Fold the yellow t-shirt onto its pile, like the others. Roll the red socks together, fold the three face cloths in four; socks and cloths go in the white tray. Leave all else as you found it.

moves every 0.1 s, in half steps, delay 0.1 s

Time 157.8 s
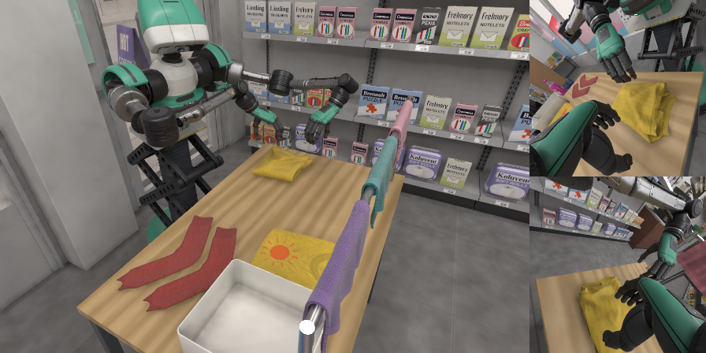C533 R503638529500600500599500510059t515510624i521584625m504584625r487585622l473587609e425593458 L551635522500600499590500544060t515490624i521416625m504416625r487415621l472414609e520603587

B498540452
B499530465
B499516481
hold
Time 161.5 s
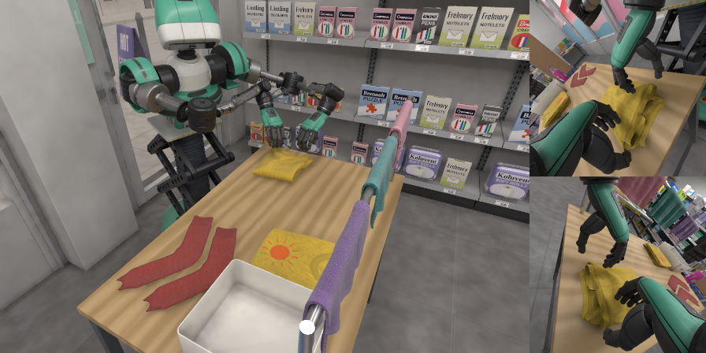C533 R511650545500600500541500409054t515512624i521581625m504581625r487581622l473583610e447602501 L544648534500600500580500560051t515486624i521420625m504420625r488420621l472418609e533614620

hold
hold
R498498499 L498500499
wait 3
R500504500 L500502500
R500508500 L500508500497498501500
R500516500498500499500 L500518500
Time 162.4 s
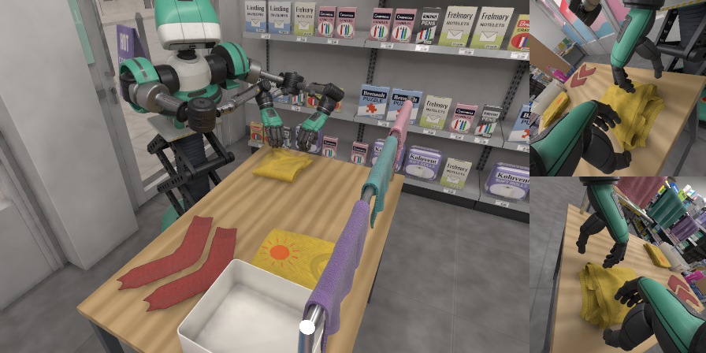C533 R511650544500600500541500409054t515512624i521581625m504581625r487581622l473583610e447603500 L544648534500600500580500560051t515486624i521420625m504420625r488420621l472418609e533614620

R500524500 L500524500499500502500
R499530502498500499500 L498530499
R499534502498500499500 L498532499499500502500
R500534500 L498534499
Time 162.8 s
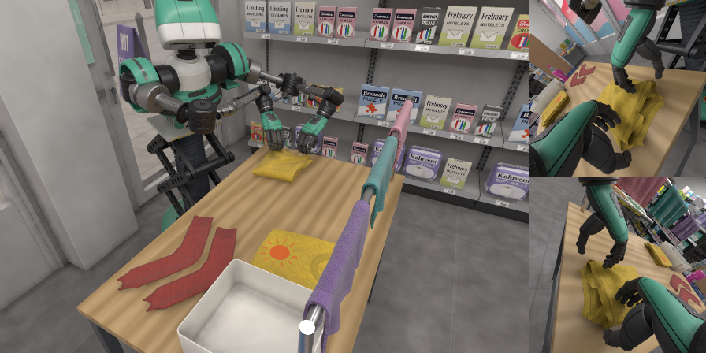C533 R511655544500600499541499409054t515512624i521581625m504581625r487581622l473583610e447605501 L544653534499600499580501560051t515486624i521420625m504420625r488420621l472418609e532615620

R498534499498500499500 L498534499499500502500e497504501
R498532499498500499500e496526507 L499532497499500502500
R500528500e495530508 L500528500
R499522502498500499500e495528508 L498522499499500502500
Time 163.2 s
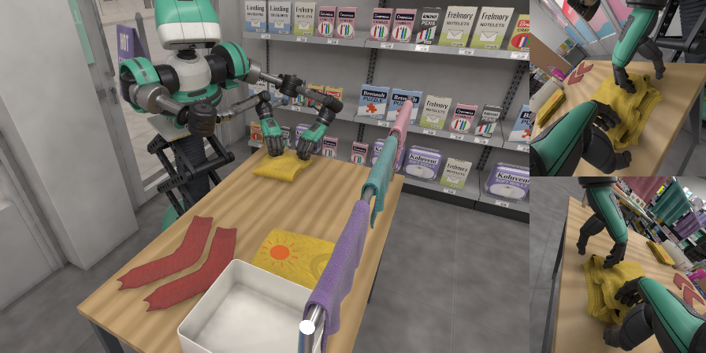C533 R511662544501600498541498409054t515512624i521581625m504581625r487581622l473583610e446608502 L544660533498600499580503560051t515486624i521420625m504420625r488420621l472418609e532617621

R499514502e496520507 L500514500
Re498516503
R500512500m501500501 L500506500500500500500
Li500500501m500500501
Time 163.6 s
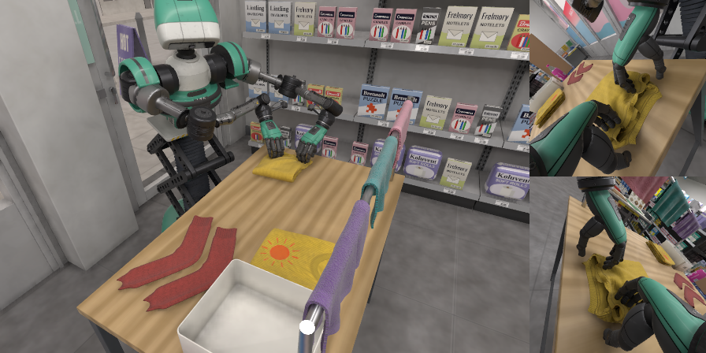C533 R511664544502600496541495409054t515512624i521581625m504581625r487581622l473583610e445612503 L544662533497600497580504560050t515486624i521421625m504421625r488420621l472418609e531618620

L502506501
hold
Rm500501502
R500508500
R500504500i500500501 L502504501
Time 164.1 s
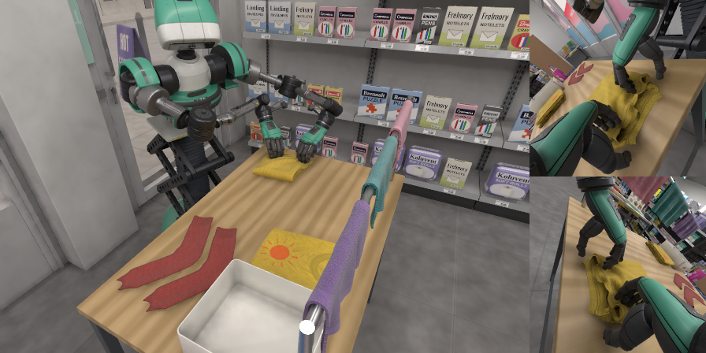C533 R511664544503600496541495409053t515512624i521581625m504581625r487581622l473583610e446612503 L544662533497600497580505560050t515486624i521421626m504421625r488420621l472418609e531618621

R500502500t500504500i500497500m500498501r500497500l500497500 L500504500t500497500i500502499m500502500r500503500l500503500
R501504498t500505500i500497500m500499500r500494500l500494500 L498504499t500496500i500503499m500501500r500507500l500507500
R502504494t500501500i500499500r500498500l500498500 L497504498t500500501i500501500r500503500l500503500
R502504494t499504500i500496500m500496500r500497500l500498500 L497504498t500497500i500503500m500504500r500503500l500503500
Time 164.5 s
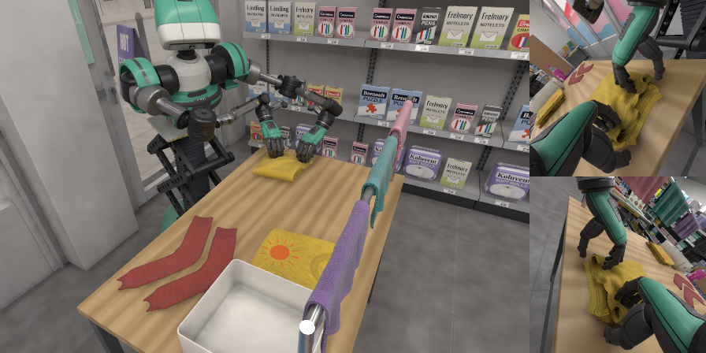C533 R511663544502600496541496409049t516515624i521579625m504579625r487578622l473579610e446612503 L543662533497600497580505560046t515483624i521423625m504422625r488424622l472422609e531618621

R502504494t500504500i500498500m500499500r500496500l500497500 L497504498t500496500i500502500m500501500r500503500l500503500
R502504494t499500500i500499500r500499500l500500499 L495504497t500499500i500501500m500500501r500501500l501500500
R503504492t500504500i500495500m500496501r500495500l500497500 L495504497t500496500i500504500m500504501r500505500l500505500
R503504492t500504500r500495500l500496500 L495504497t500496500
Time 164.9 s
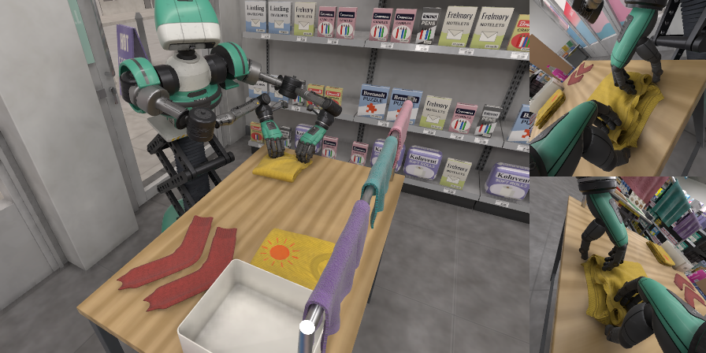C533 R511663543502600496541496409044t515518624i521576625m504576624r487575622l472578609e445612502 L542662532497600497580504560041t515481624i521426625m504425625r488427621l472424609e531618620

R503504492t500508500i500495500m500494501l500494500 L496504495t500495500i500504501m500504501r500505500
R502504494t500504500i500495500r500495500 L496504495t500496500i500504500m500504500r500504500l500504500
R503506492t500504500i500495500m500496500r500494500l500495500 L497504498t500496500i500504500m500504500r500505500l500505500
R503506492t500504500i500496500m500496500l500495500 L497504498t500496500i500505500m500504500l501505500
